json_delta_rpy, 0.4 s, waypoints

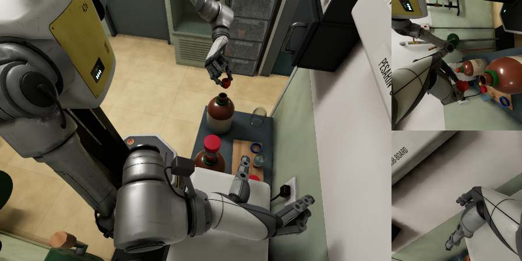R 555 -374 1128, 63 68 -37, 73 -69 -3, 104, tips 9 -10 133, 25 112 135, 7 113 135, -11 113 131. L 525 64 965, 51 -61 -60, 77 64 0, 14, tips 15 -30 134, 17 -73 135, 7 -49 68, -11 -47 60. Base. Camera 417 -483 1474, -1 53 -85, 100 0 -2

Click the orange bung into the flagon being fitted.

{"right": {"position": {"x": 0.1, "y": 0.0, "z": 0.1}, "rotation": {"roll": 0.0, "pitch": -0.1, "yaw": 0.0}}, "left": {"position": {"x": -5.3, "y": 0.8, "z": -33.6}, "rotation": {"roll": -0.5, "pitch": 0.6, "yaw": 0.0}, "grip": 0.00, "thumb": {"thumb_x": 4.0, "thumb_y": -28.0, "thumb_z": -10.0}, "index": {"index_x": 3.6, "index_y": 28.0, "index_z": -10.1}, "middle": {"middle_x": 0.0, "middle_y": 0.5, "middle_z": 0.4}, "ring": {"ring_x": 0.0, "ring_y": 0.7, "ring_z": 0.3}}, "base": {"forward": -0.1, "left": 0.0, "turn_left": 0.0}}
